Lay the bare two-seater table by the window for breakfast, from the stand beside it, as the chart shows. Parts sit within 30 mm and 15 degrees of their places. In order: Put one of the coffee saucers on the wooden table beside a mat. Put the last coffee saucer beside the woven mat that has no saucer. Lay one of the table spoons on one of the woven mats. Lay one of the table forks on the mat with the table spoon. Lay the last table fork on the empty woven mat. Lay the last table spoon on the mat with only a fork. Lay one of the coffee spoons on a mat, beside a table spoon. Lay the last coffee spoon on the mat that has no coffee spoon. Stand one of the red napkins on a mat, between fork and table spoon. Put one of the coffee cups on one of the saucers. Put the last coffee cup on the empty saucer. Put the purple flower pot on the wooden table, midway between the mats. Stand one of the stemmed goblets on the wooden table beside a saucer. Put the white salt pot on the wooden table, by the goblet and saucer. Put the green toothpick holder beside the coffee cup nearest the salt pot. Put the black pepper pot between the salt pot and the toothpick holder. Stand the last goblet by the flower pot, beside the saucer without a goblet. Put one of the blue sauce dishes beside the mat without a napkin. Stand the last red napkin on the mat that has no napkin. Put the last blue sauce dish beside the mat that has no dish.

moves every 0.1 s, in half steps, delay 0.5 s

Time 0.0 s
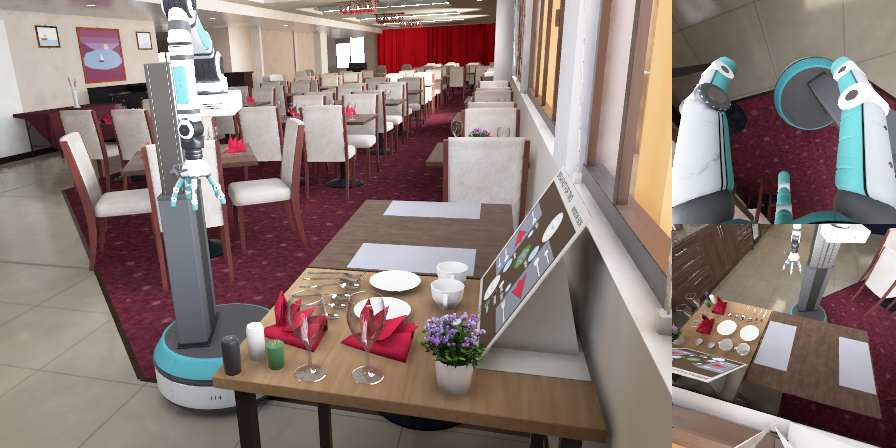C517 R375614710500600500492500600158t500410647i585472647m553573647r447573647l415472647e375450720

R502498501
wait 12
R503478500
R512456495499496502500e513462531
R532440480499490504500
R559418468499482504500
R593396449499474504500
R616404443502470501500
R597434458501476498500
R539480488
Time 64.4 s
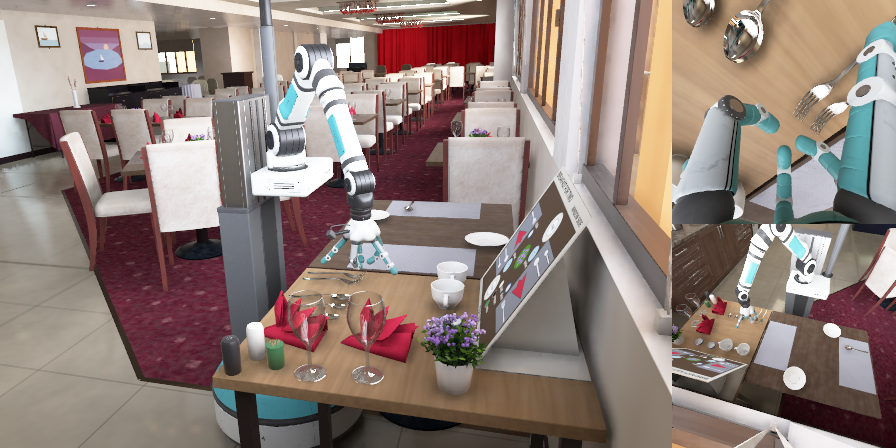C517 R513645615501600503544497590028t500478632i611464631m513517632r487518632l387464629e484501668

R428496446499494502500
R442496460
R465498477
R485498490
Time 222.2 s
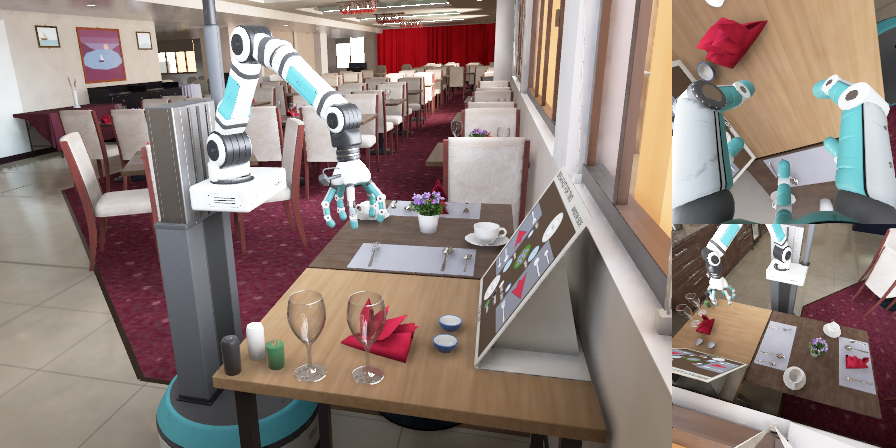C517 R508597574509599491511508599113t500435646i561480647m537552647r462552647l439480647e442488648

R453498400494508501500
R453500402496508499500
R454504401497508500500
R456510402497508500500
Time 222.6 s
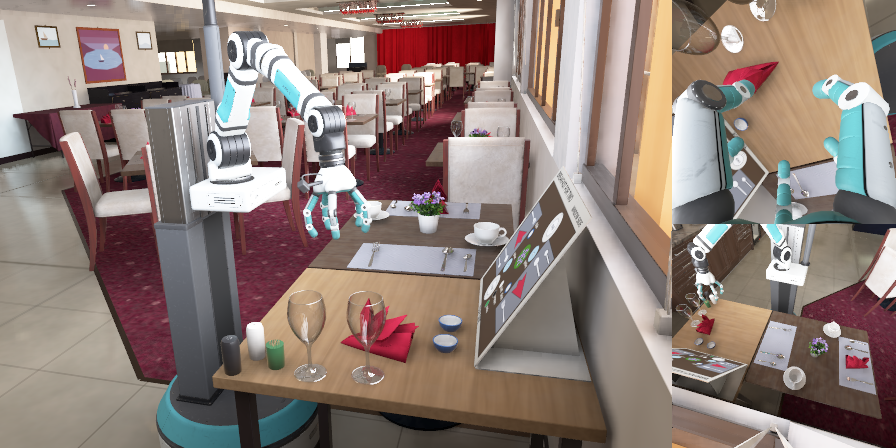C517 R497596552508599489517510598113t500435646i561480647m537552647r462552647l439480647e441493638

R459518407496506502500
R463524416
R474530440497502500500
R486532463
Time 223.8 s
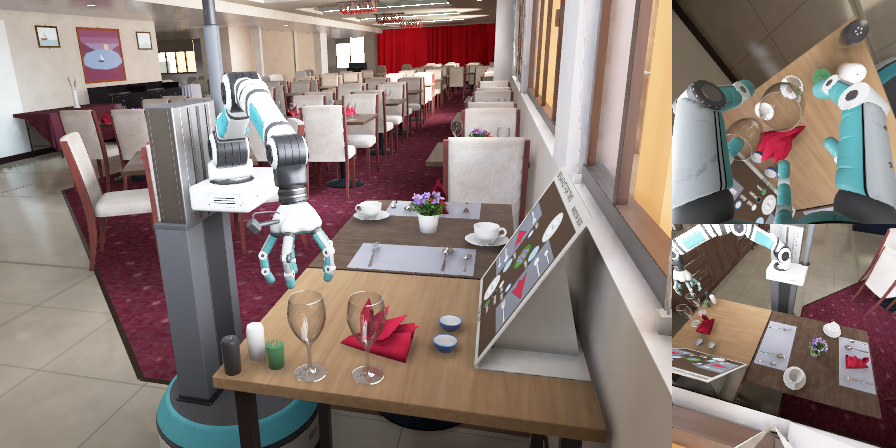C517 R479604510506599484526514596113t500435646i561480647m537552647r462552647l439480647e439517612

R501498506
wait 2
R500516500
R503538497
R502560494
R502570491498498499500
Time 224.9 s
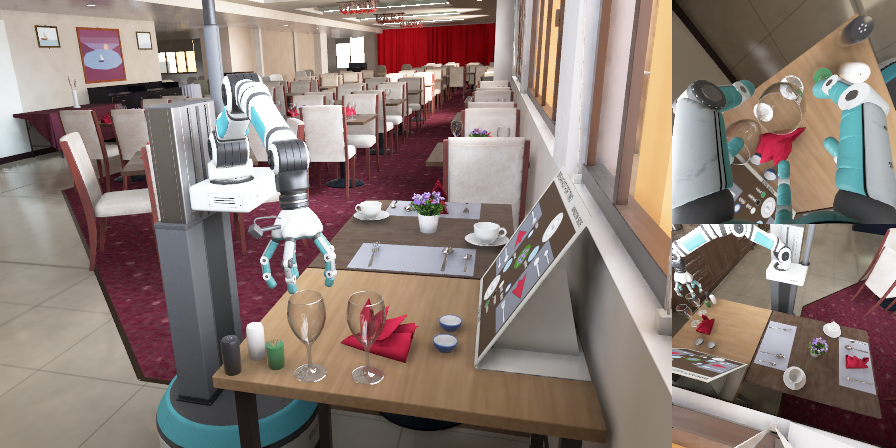C517 R480610509506599484526514596113t500435646i561480647m537552647r462552647l439480647e440521610

R500514500
hold
hold
R499496502
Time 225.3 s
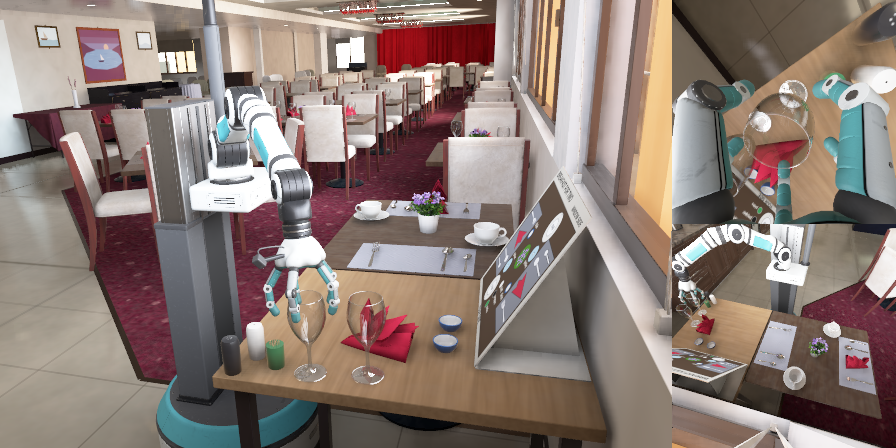C517 R481624507507598484525514596113t500435646i561480647m537552647r462552647l439480647e441527607

hold
hold
hold
Rt500503500i498500500m499499500r501499500l502500500
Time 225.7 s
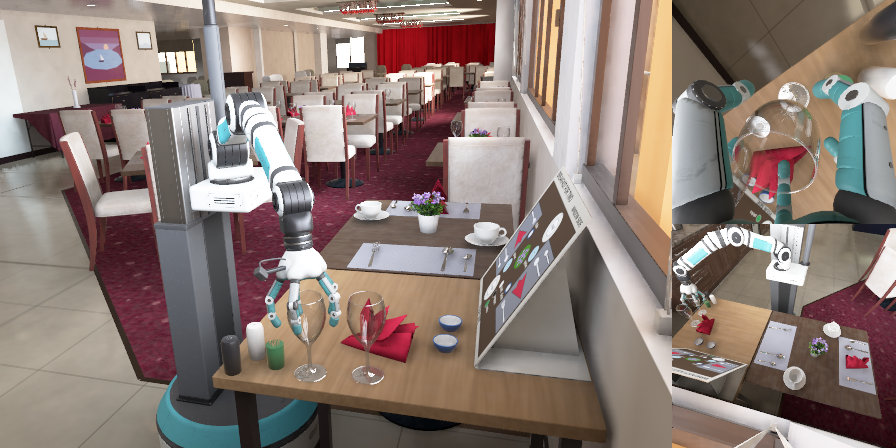C517 R481628507507598484525514596113t500435646i561480647m537552647r462552647l439480647e442530606

Rt500506500i495501500m497496500r503496500l505501500
hold
Rt500504500i495502500m497496500r503496500l505502500
Rt500504500i495502500m497496500r503496500l505502500
Rt500505500i495502500m497496500r503496500l505502500
Rt500505500i495502500m497496500r503496500l505502500
Rt500505500i495502500m497496500r503496500l505502500
Rt500505500i495502500m497496500r503496500l505501500
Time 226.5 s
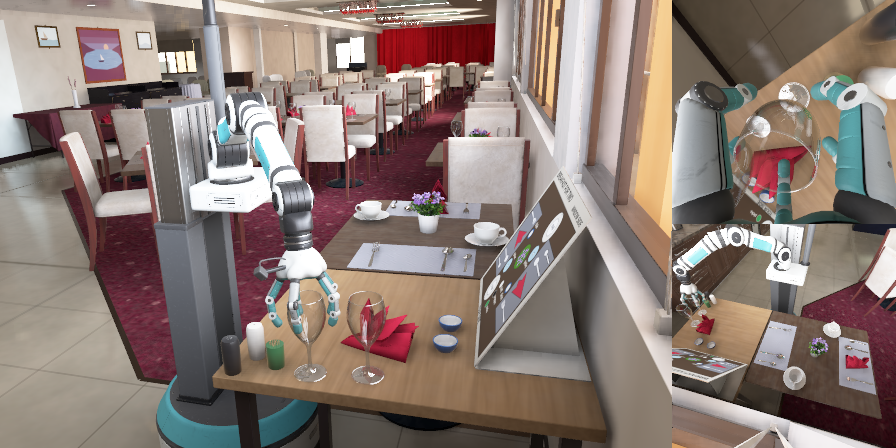C517 R481628506507598484525514596104t500440646i557481647m535549647r465549647l443481647e442530606

Rt500505500i495502500m497496500r503496500l505501500
Rt500505500i495502500m497496500r503496500l505501500
Rt500504500i495501500m497496500r503496500l505502500
Rt500499500i495501500m497496500r503495500l505502500
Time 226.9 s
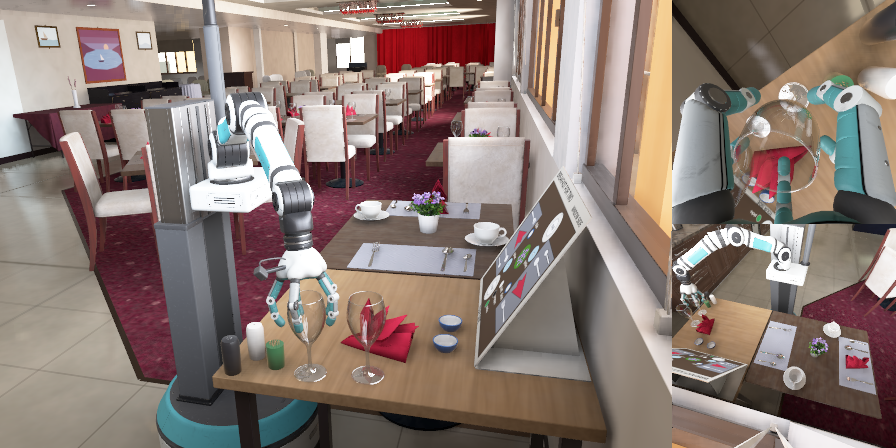C517 R481628506507598484525514596093t500446646i551483647m532544647r468544647l448483647e442530606

Ri495501500m497496500r503495500l505502500
Rt500498500i500500499m497496500r503495500l499500500
Rt500502500i497501499m498497499r502497499l503501499
Rt500507499i490503498m495493498r506493498l509503498
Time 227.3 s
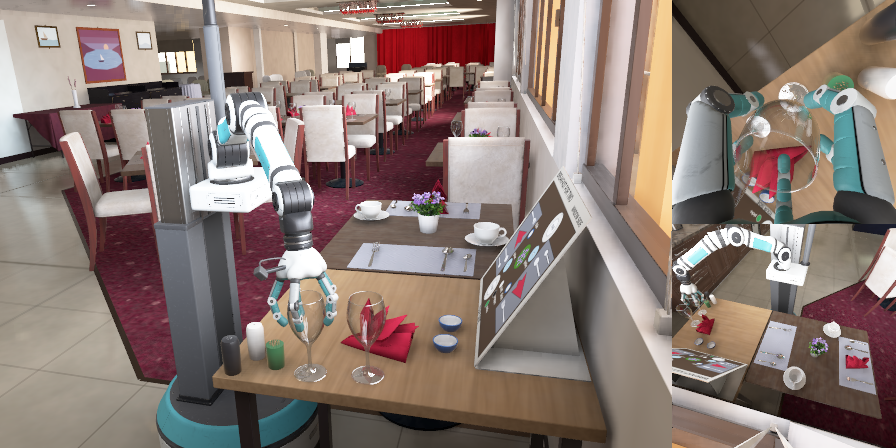C517 R481628506507598484525514596084t500451646i547485647m529540647r471541647l453484647e442530606

Rt500512498i484506496m492488496r509488496l516505496
Rt500512497i483506495m491487495r510487495l516506495
Rl516505496
Rt500510498m491487496
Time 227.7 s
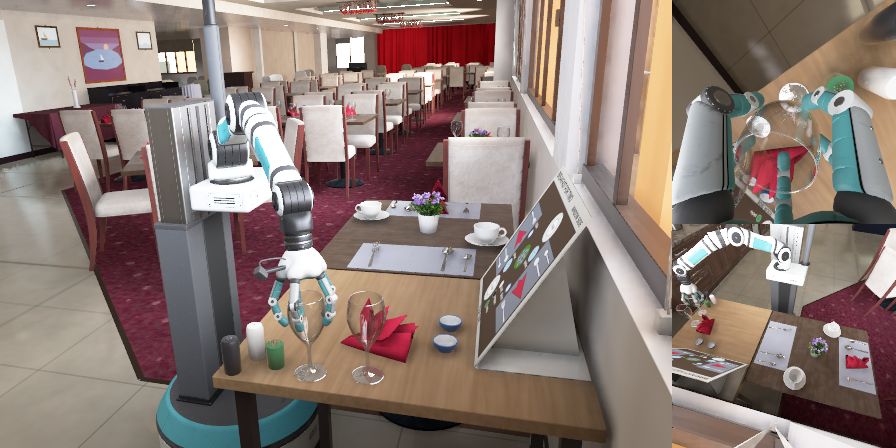C517 R481628506507598484525514596078t500450646i545485647m527537647r473537647l456485647e442530606

hold
hold
hold
hold
R499494502
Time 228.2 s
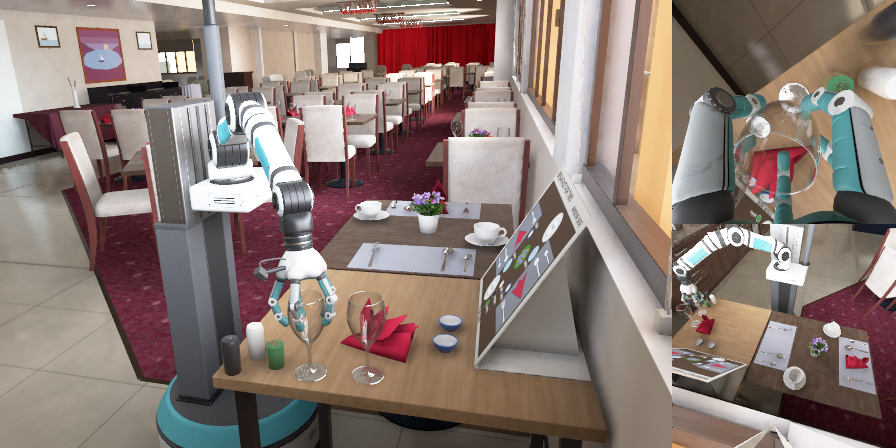C517 R481628506507598484525514596073t500453646i543486646m525535646r474535646l457486646e442530606

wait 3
R499476504
R501452511
R507438532500498500500m491488496l515506496
R514436555500494500500
R522440577500492500500
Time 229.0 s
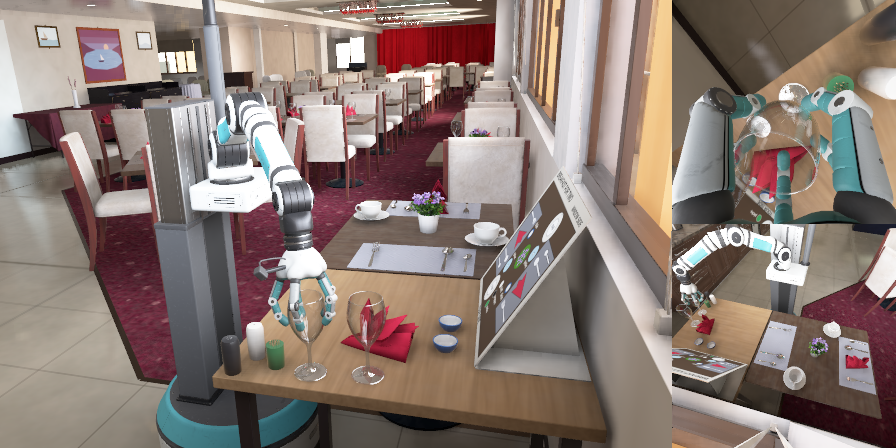C517 R481628506507598484525514596073t500453646i543486646m525535646r474535646l457486646e442530606

R527452594500490500500
R530464602502488501500
R529470604502488501500
R529476604500486500500
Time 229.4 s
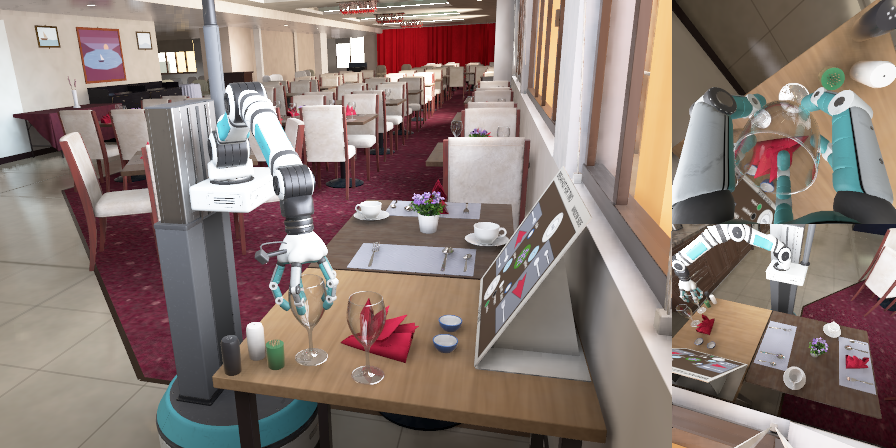C517 R483617512507598484523514596073t500453646i543486646m525535646r474535646l457486646e441519611

R529478606500486500500
R529482606503486500500
R530484605503484500500
R530486605502484501500
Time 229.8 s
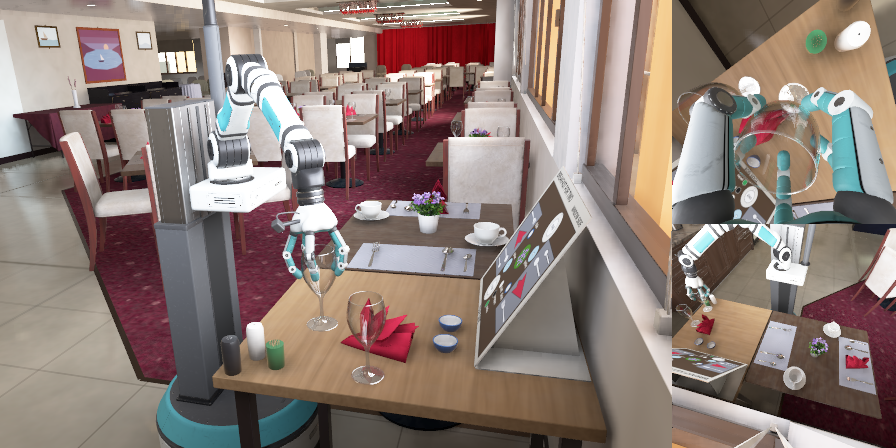C517 R489610531508598484517514598073t500453646i543486646m525535646r474535646l457486646e442506621

R530486605500484500500
R529486606501482498500
R529486606501480498500
R530488605502480501500
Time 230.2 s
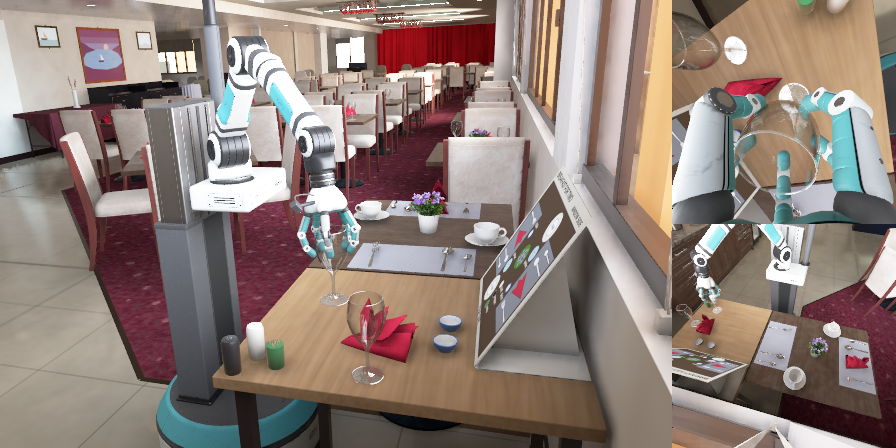C517 R495606553510598485506515599073t500453646i543486646m525535646r474535646l457486646e441495635

R530488605502480501500
R529488604501478498500
R529486604501478498500r510489496l515507496
R529486604502478501500
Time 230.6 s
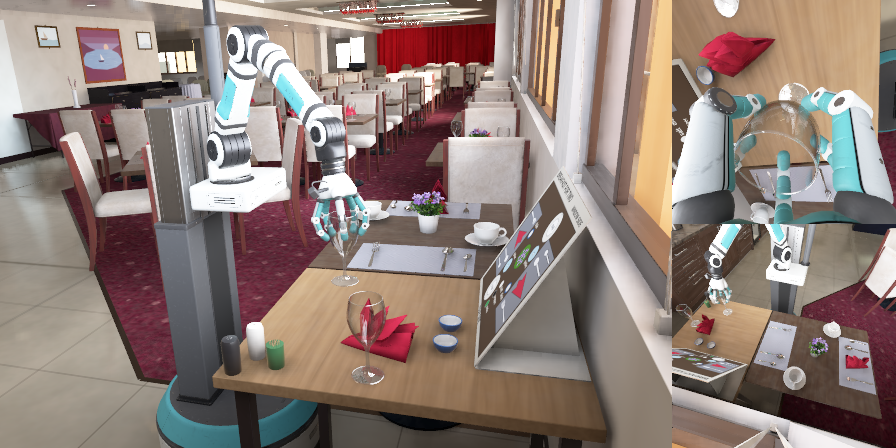C517 R502604576512598486493515599073t500453646i543486646m525535646r474535646l457486646e440487648

R530488605502476501500
R530488602501476498500
R530488602501474498500
R529488604503474500500
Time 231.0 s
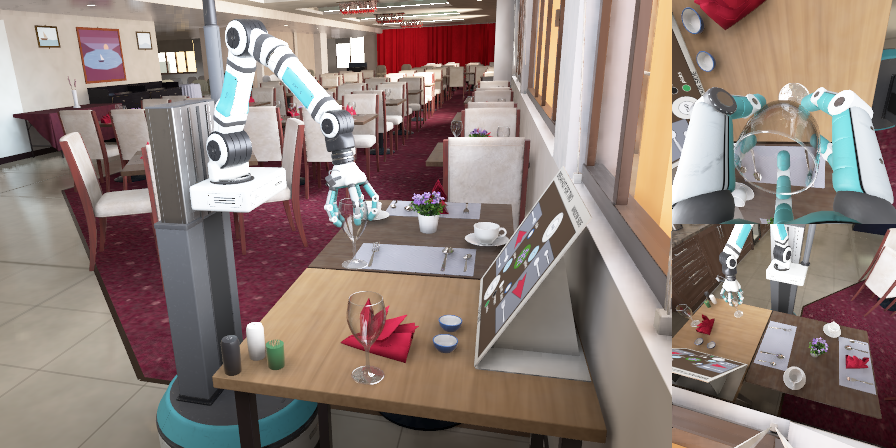C517 R509602599514598488477515596073t500453646i543486646m525535646r474535646l457486646e437482659

R529486604503474500500
R529488604503474500500
R530488602501474498500
R530488602500474500500
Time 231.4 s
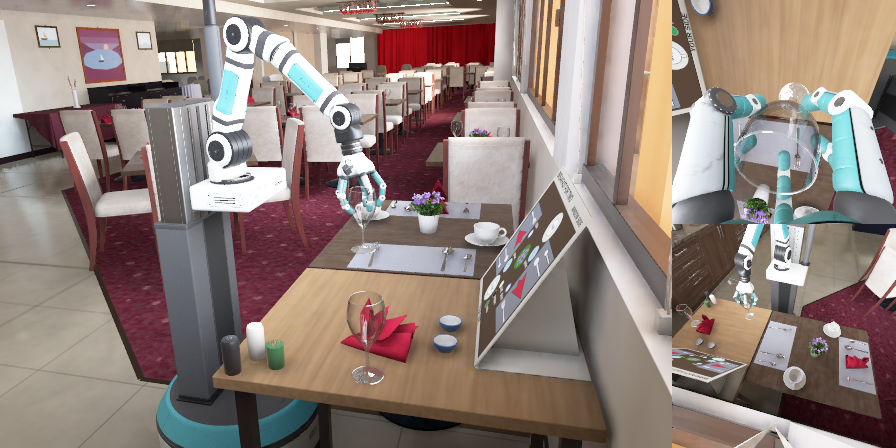C517 R517599625515598491458515590073t500453646i543486646m525535646r474535646l457487646e434479670

R530486602500474500500
R530486602503474500500
R530488602503474500500
R530488602503474500500
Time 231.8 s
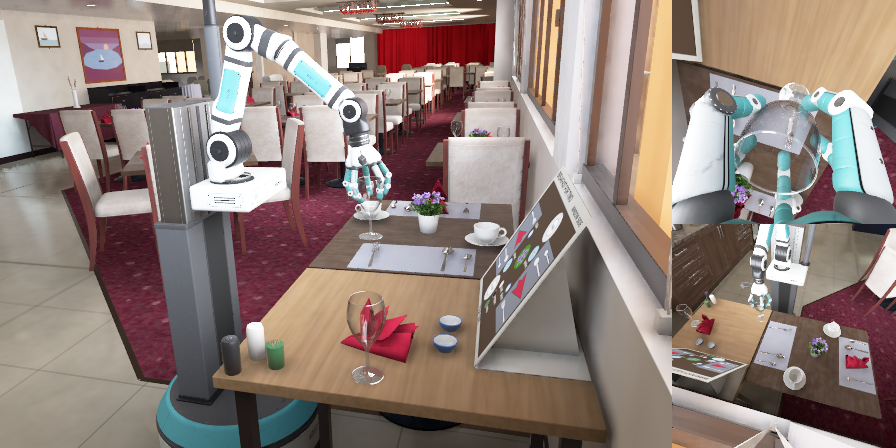C517 R524597648517598494442515580073t500453646i543486646m525535646r474535646l457487646e433478675

R530488602501474498500
R530486602501476498500
R530486602503476500500
R530486602503478500500
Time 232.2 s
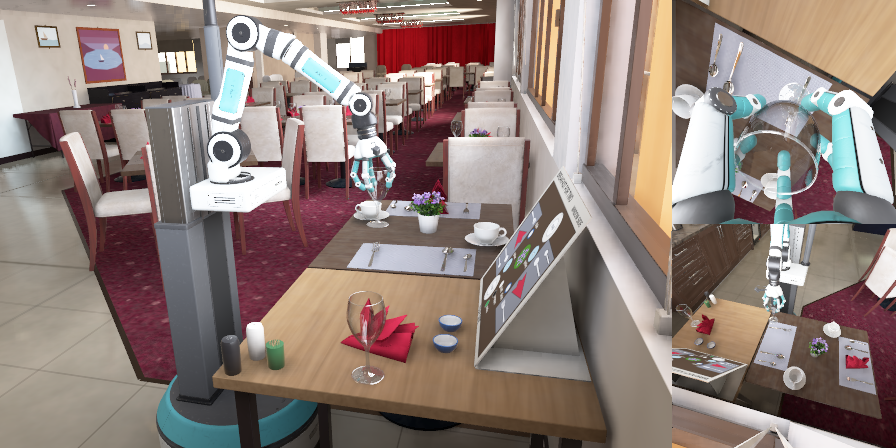C517 R531595670517598497427514567073t500453646i543486646m525535646r474535646l457487646e435479680

R530488602501478498500
R530488602501480498500
R530488602503480500500
R530486602503480500500
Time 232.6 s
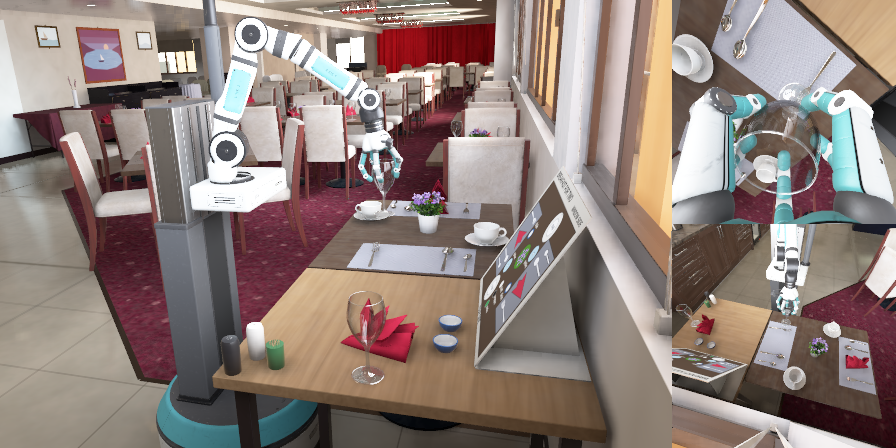C517 R539593693517598501416514552073t500453646i543486646m525535646r474535646l457487646e439480684

R530486602501482498500
R529488601500484500500
R529492601500484500500
R530498602501484498500
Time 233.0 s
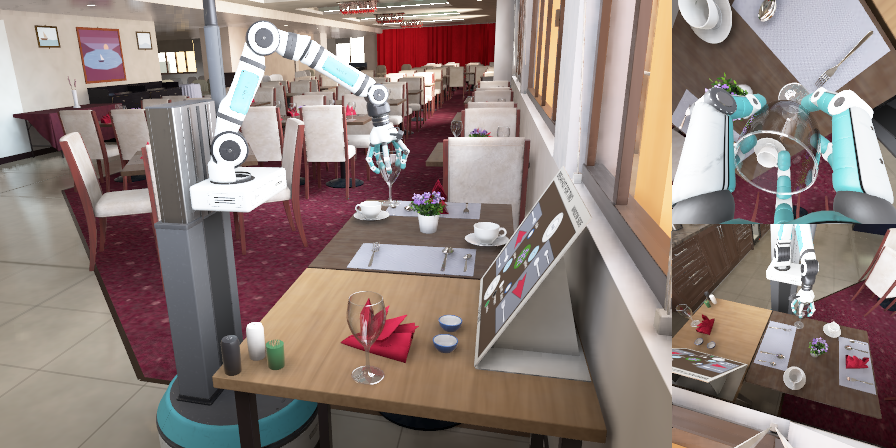C517 R545591713517598503410514540073t500453646i543486646m525535646r474535646l457487646e444482689

R530504602503484500500
R529512601503486500500i484506496r510488496l515506496
R527524600501488498500
R525538593501488498500
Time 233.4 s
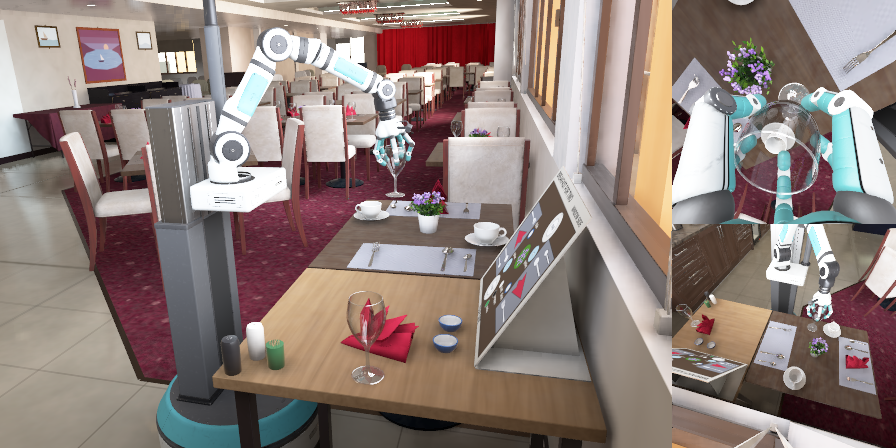C517 R553589739516599505404514526073t500453646i543486646m525535646r474535646l457487646e455489699

R524550584501490498500
R520566570501492498500
R514578558501494498500
R511584540501496498500
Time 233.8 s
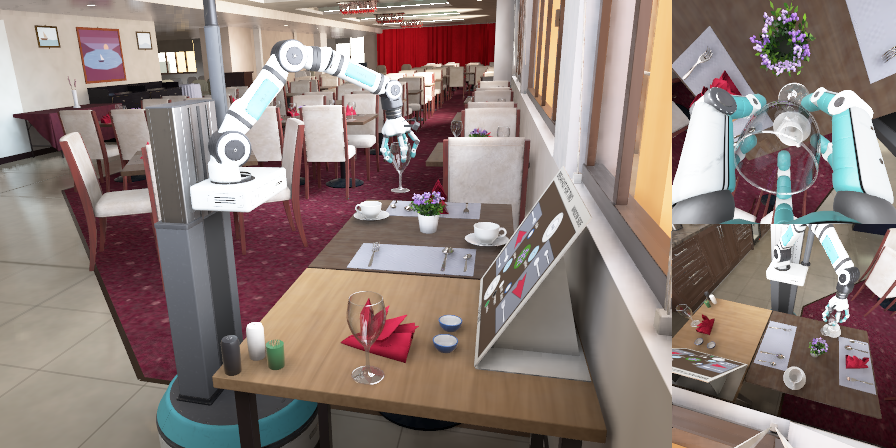C517 R560592761515599507402514516073t500453646i543486646m525535646r474535647l457487646e464499710

R507582523501496498500
R502572510
R500560503
R497544500
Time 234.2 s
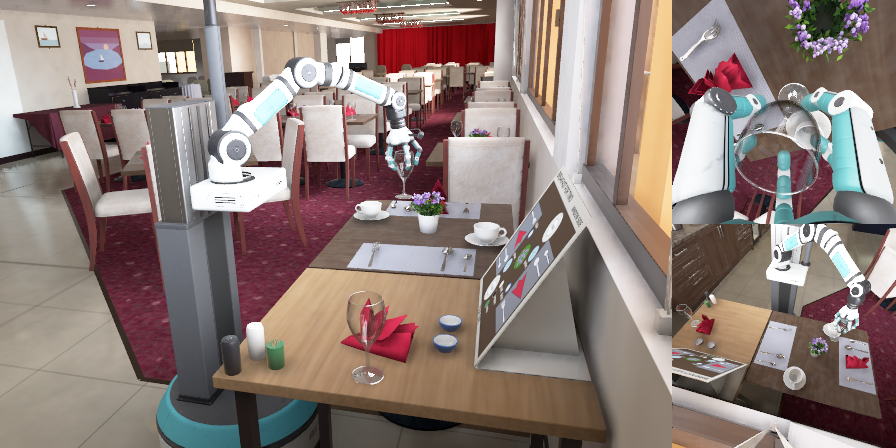C517 R564607778514599508401514509073t500453646i543486646m525536646r474535647l457487646e473513720

R497530497
R497512497
hold
hold
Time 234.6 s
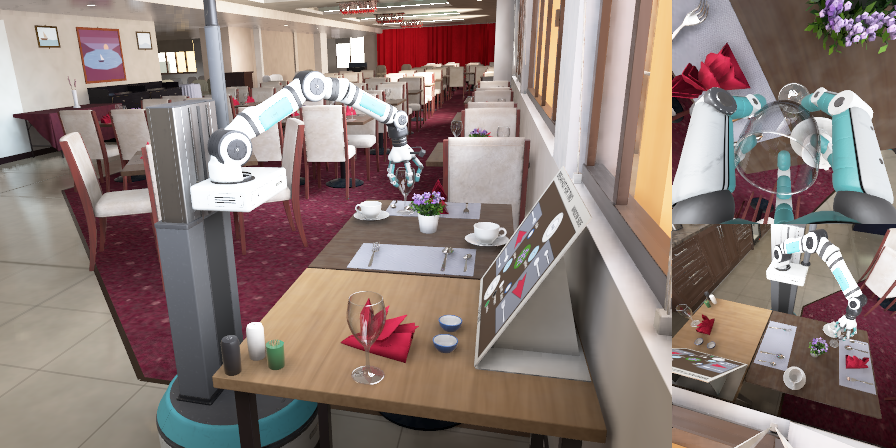C517 R566622782514599509401514508073t500453646i543486646m525536646r474535647l457487646e477521724

hold
hold
R498498496
R497498495
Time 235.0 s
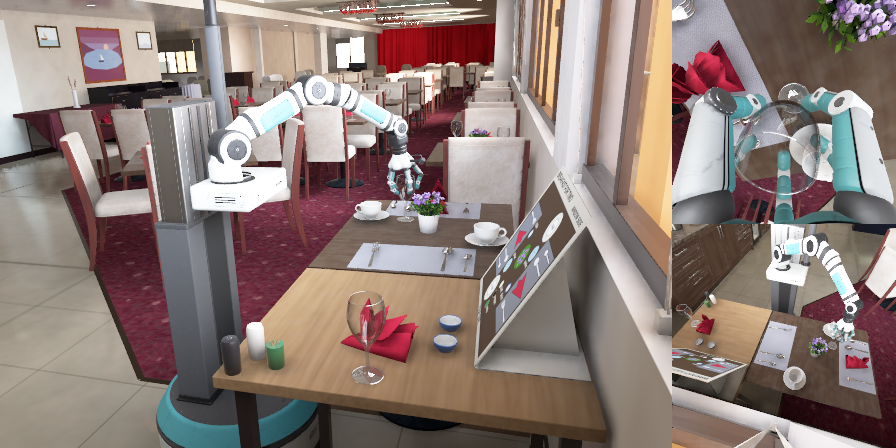C517 R566628782515598509401514508073t500453646i543486646m525536646r474535647l457487646e478524725

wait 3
Rt500506499i491504498m495494499r506493498l509503498
Rt500501500i499500500m499499500r501499500l501500500
Rt500499500i501500500m501500500r500501500l499500500
hold
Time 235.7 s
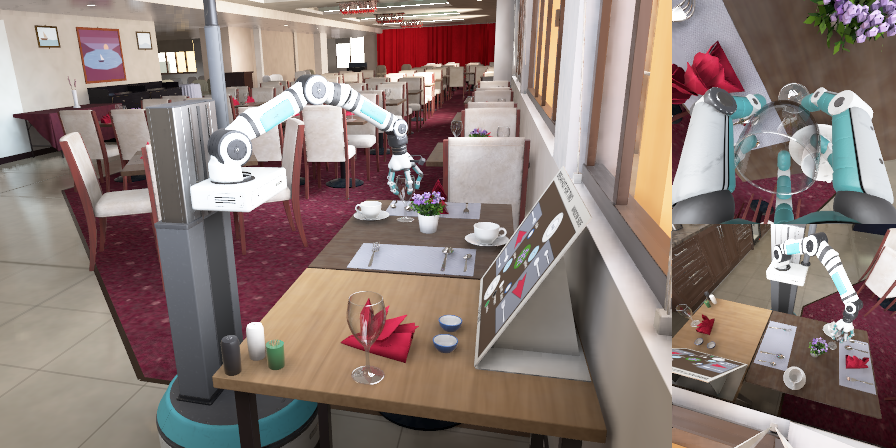C517 R566628781515598509401514508074t500453646i543486646m525536646r474535647l457487646e478524725

Rt500499500m500500499r500500499l499500500
Rt500499500i501500500m500501500r499500500
R497498497t500495500i504498500m502503500r497503500l496499500
Rt500492500i508497500m506509500r493509500l492497500
Rt500490500i510496500m508510500r492511500l489496500
Rt500490500i510496500m507510500r493510500l489496500
Rt500494500
hold
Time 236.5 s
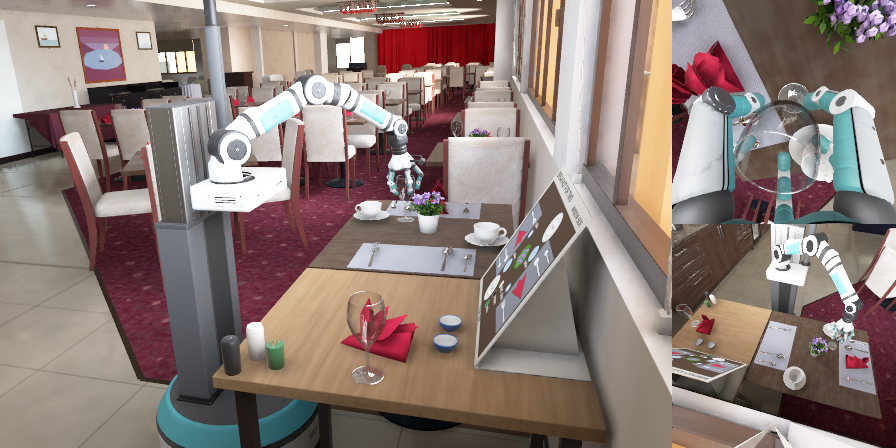C517 R566628781515598509401514508078t500451646i546486647m527538646r473537647l455486647e478524725

Rm501501500
hold
hold
hold
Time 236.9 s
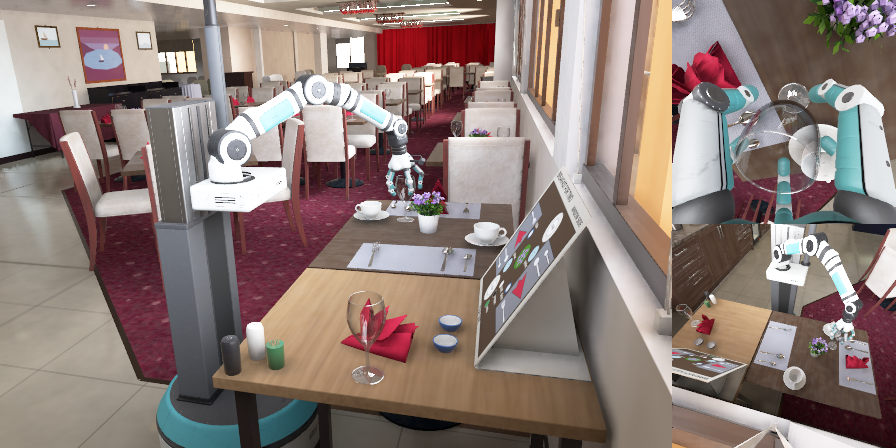C517 R566628781515598509401514508103t500440647i556482647m534548647r465548647l444482647e478524725

R494476498t500503500i497501500m498497500r502498500l503501500
R489450494t500507500i494502500m496494500r504495500l506502500
R485422487501502498500t500510500i491503500m494492500r506492500l509503500
R480404481502506501500t500511500i489504500m494491500r507491500l511503500
R474396471502510501500t500511500i489504500m493491500r507490500l512503500
R472398462500514503500t500511500i489504500m493490500r507490500l512503500
R466404449502522504500t500511500i489504500m493490500r507490500l511504500
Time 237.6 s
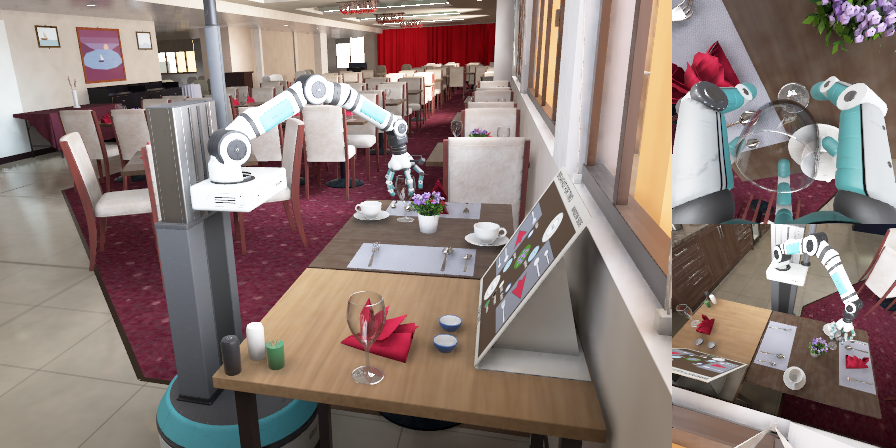C517 R565625781515598509401514508104t500440647i557481647m535548647r465549647l443482647e477521724

R461410440502526504500t500504499i495502499m497496499r503495499l505502499
R456422428502528504500t500511497i485505495m491488495r509487495l514505495
R456436418502530504500t500502500i498500500m499498500r501498500l502501500
R454454408501530506500t500502500i496501500m498497500r502497500l503501500
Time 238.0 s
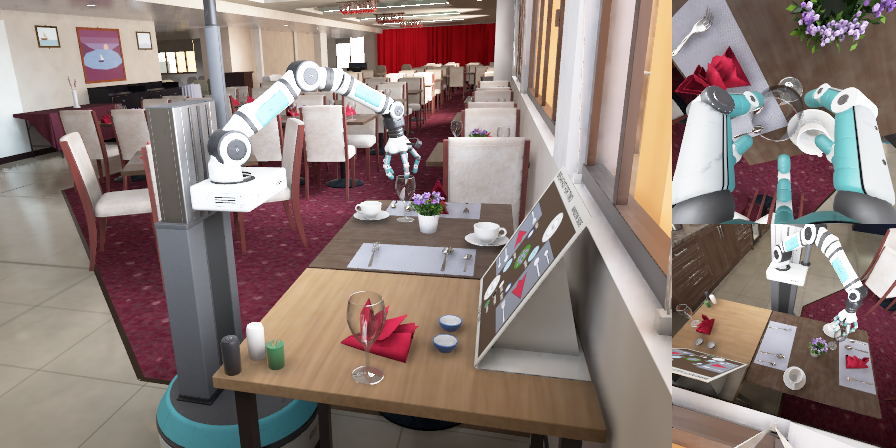C517 R562608777515598509402514512082t500451647i547485647m529540647r471540647l453485647e471510719

R450468403501530506500t500508498i488504497m493490497r508490497l512504497
R450480400499530504500t500499501i502499501m501502501r499502501l498499501
R451490398500530503500
R453500397500532503500m505507503
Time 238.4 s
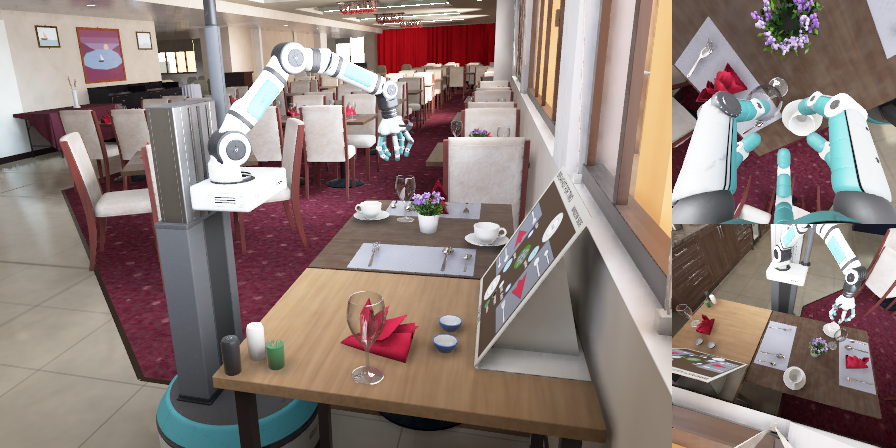C517 R553588762515599508406511533054t500464645i533490645m520528644r480527645l467489644e457493707

R454508395499532504500i504499501
R455512396499530504500
R455516396500530503500
R453516397500530503500
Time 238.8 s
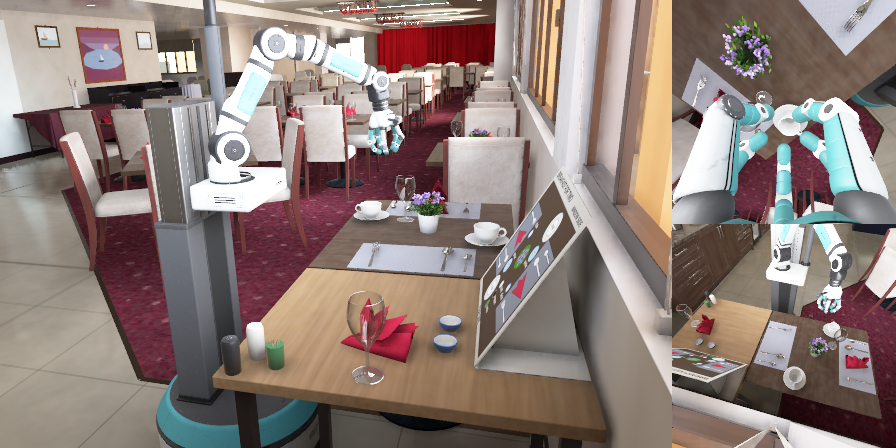C517 R542582741514599506416508553046t500467645i529491645m518524645r483524645l471491645e445483696

R453516397500530503500
R454516398499530502500
R455516396497530503500
R455516396497530503500
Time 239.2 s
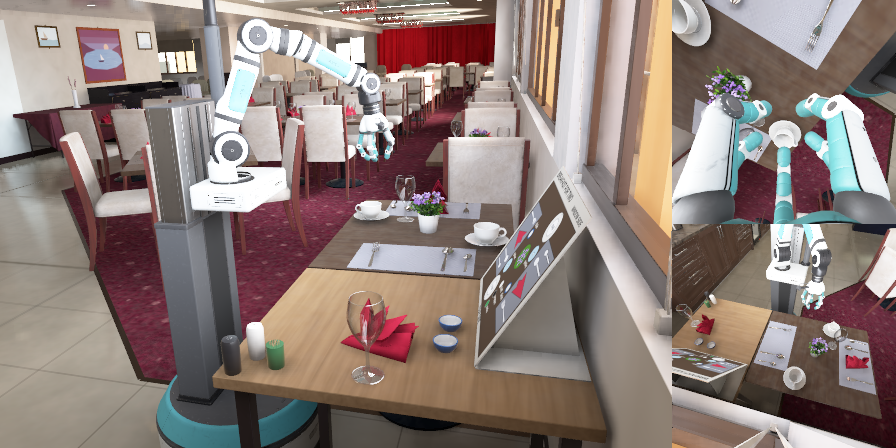C517 R533584719513599504430506571057t500463647i535489646m521530647r479529647l465489646e435479688

R454516398500530503500
R453516397500530503500
R454516395497530503500
R455516396497530503500
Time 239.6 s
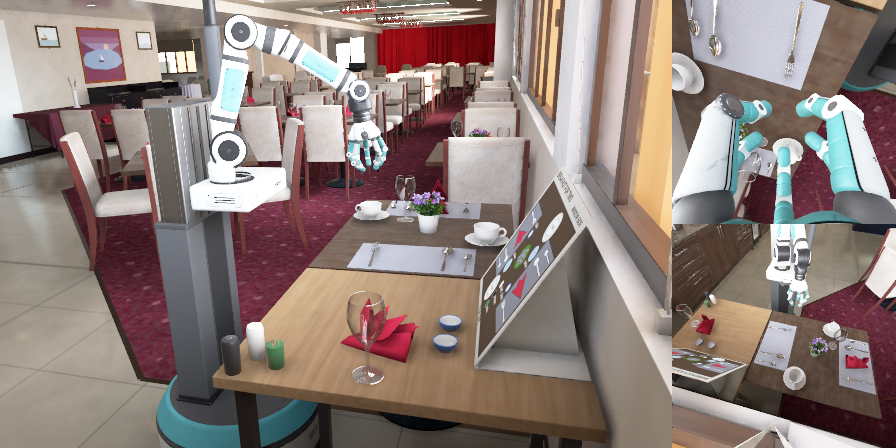C517 R524587699512599502446504584057t500463647i535489646m521530647r479529647l465488646e428477684

R455516396499530502500
R455516396499532502500
R455516396497532503500
R455516396497530503500
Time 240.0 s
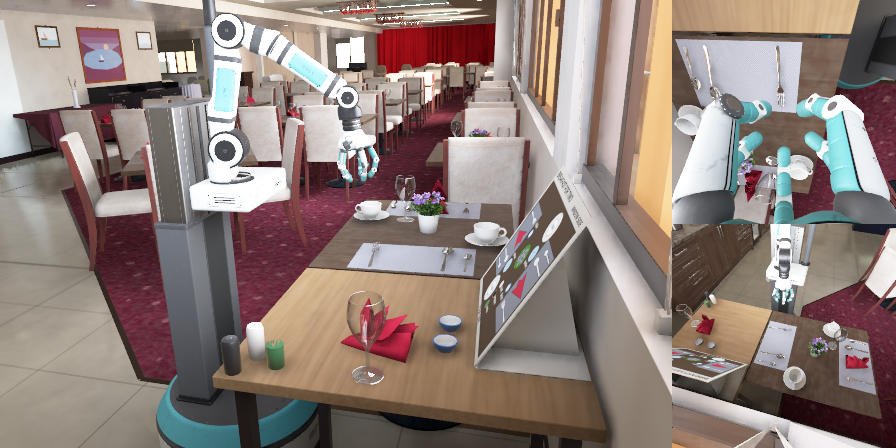C517 R514591677510599501466503594057t500463647i535489646m521530647r479529647l465488646e421476681

R455516396500530503500
R457516395500530503500
R457516395497530503500
R455516396497530503500
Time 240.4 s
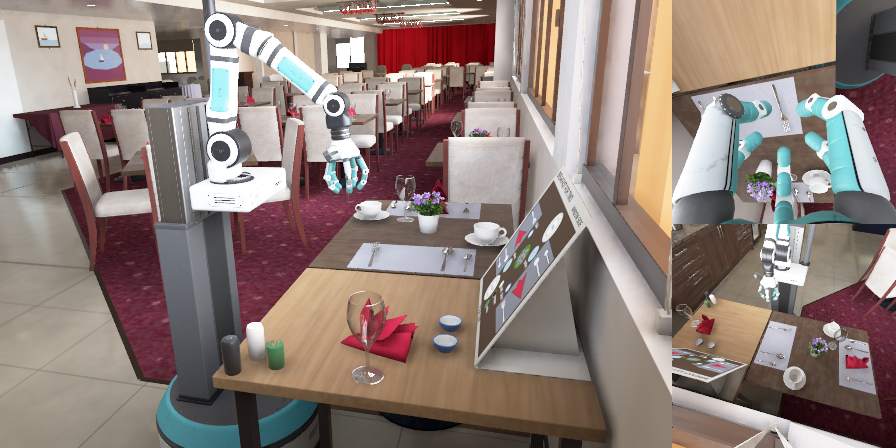C517 R505595655509600498489502599057t500463647i535489646m521530647r479529647l465488646e418476680

R455516396500530503500
R457516395500530503500
R457516395499530502500
R457518395499530502500
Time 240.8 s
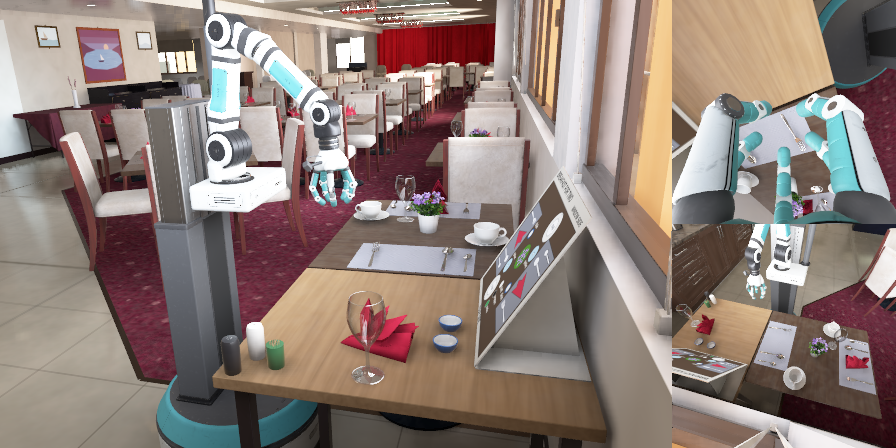C517 R494599630506600497515502599057t500463647i535489646m521530647r479529647l465488646e422476675

R457518395499530502500
R457516395500530503500
R457516395500530503500
R455518396499530502500
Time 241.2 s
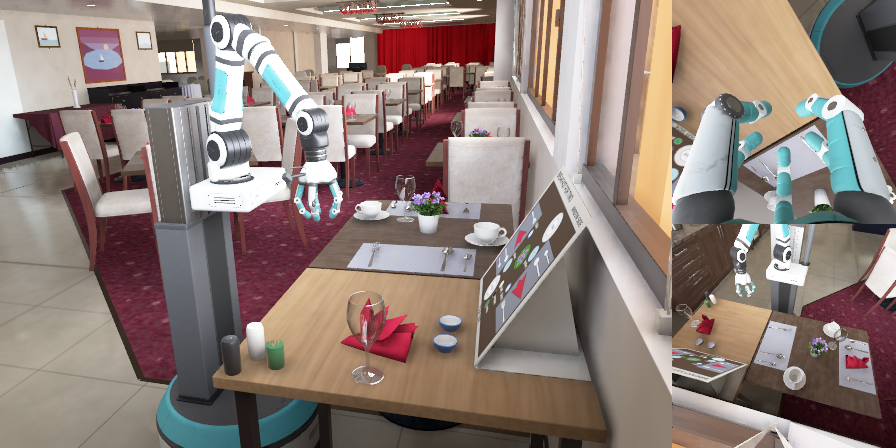C517 R485602610504600497534501594057t500463647i535489646m521530647r479529647l465488646e425478668

R455518396500530500500
R457518398500530500500
R456518399500530503500
R456520399500530503500
